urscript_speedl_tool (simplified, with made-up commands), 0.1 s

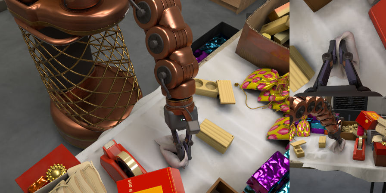R 98 621 320, 12 85 -50, -97 0 -24, 4. Camera 1413, 0 77 64, 100 0 0

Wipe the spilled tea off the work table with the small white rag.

speedl(in_tool([-0.020, 0.004, 0.029, 0.00, 0.07, -0.02]), a=5)
rq_move(139)
